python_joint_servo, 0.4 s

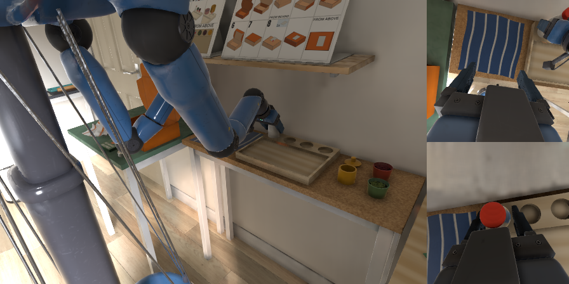R joints -21 28 72 -15 -63 22, 712 -25 65, 64 1 -77, 1 -100 0, 60. L joints -13 8 129 -7 -106 9, 516 145 170, 50 1 -86, 0 -100 -1, 94. Torso joints 670. Base. Camera -181 -608 526, 61 66 -44, 71 -70 -8
right.servo_j([-0.369, 0.496, 1.264, -0.256, -1.106, 0.390])
right.gripper.move(0.060)
left.servo_j([-0.218, 0.133, 2.244, -0.119, -1.858, 0.154])
left.gripper.move(0.094)
torso.move(0.670)
base.move(0.000, 0.000, 0.000)

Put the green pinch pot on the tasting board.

right.servo_j([-0.397, 0.390, 1.498, -0.261, -1.236, 0.383])
left.servo_j([-0.219, 0.132, 2.245, -0.120, -1.859, 0.154])
